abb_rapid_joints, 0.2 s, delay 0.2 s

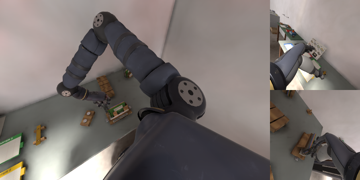R joints 109 19 -137 99 119 -87 172, 409 -192 982, -23 10 -97, -45 -89 1, 18, tips 14 30 124, 24 63 125, 7 63 125, -10 43 56, -22 42 51. L joints 2 38 69 141 79 -92 66, 360 399 1289, 66 -62 -43, -73 -66 -17, 96, tips 15 12 123, 21 -106 124, 4 -106 125, -13 -107 122, -28 -104 102. Torso joints 785. Base. Head -57 52. Camera 91 -64 1490, 34 -52 -78, -84 -54 0
T_ROB_R: MoveAbsJ [108.7,19.3,-136.8,98.7,119.2,-87.2,172.3], vmax, fine, tool0;
T_ROB_R: g_MoveTo 18.2;
T_ROB_R: Set_thumb [14.0,29.8,124.1];
T_ROB_R: Set_index [23.7,63.2,125.0];
T_ROB_R: Set_middle [6.8,62.8,125.3];
T_ROB_R: Set_ring [-9.8,43.1,56.0];
T_ROB_R: Set_little [-21.9,42.2,50.7];
T_ROB_L: MoveAbsJ [2.1,38.1,68.6,140.7,79.1,-92.5,65.7], vmax, fine, tool0;
T_ROB_L: g_MoveTo 96.0;
T_ROB_L: Set_thumb [15.0,12.0,123.1];
T_ROB_L: Set_index [21.1,-105.6,124.2];
T_ROB_L: Set_middle [4.0,-106.2,125.3];
T_ROB_L: Set_ring [-12.6,-106.9,121.5];
T_ROB_L: Set_little [-28.2,-104.4,102.2];
Set_torso [784.9];
Set_base [0.0,0.0,0.0];
Set_head [-57.2,51.7];

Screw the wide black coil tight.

T_ROB_R: MoveAbsJ [109.9,21.2,-135.3,104.9,110.1,-85.2,165.3], vmax, fine, tool0;
T_ROB_R: g_MoveTo 26.0;
T_ROB_R: Set_thumb [14.0,25.4,124.4];
T_ROB_R: Set_index [23.9,67.8,125.3];
T_ROB_R: Set_middle [6.8,67.4,125.6];
T_ROB_R: Set_ring [-9.9,43.4,56.0];
T_ROB_R: Set_little [-21.5,42.3,50.7];
T_ROB_L: MoveAbsJ [2.2,38.4,68.6,140.8,79.2,-92.6,66.0], vmax, fine, tool0;
Set_torso [783.9];
Set_head [-57.1,51.6];
